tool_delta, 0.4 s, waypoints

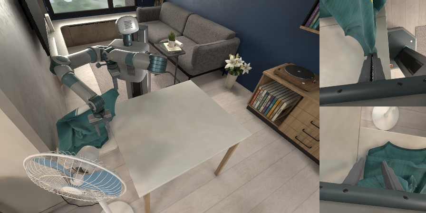R -342 894 668, -4 100 -2, -88 -5 -48, 50. L -292 745 954, -1 100 0, -48 0 88, 3. Base. Camera 968, 2 70 72, 100 -3 0

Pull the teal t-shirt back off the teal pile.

R499499520 L500500500500500500499 B500500500
